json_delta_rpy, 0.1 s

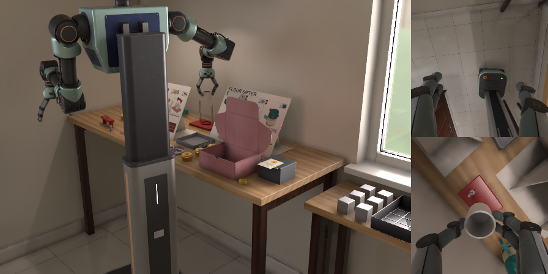R 396 -625 199, 0 1 -100, 42 91 1, 42, tips 0 -30 145, 12 30 146, -12 29 146. L 472 211 189, 0 0 -100, 0 -100 0, 126, tips 0 75 145, 12 -74 147, -12 -74 147. Base. Camera -1709 748 796, 80 -51 -32, -55 -84 -1

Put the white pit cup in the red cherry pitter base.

{"right": {"position": {"x": 1.8, "y": 1.1, "z": -0.9}, "grip": 0.22}}
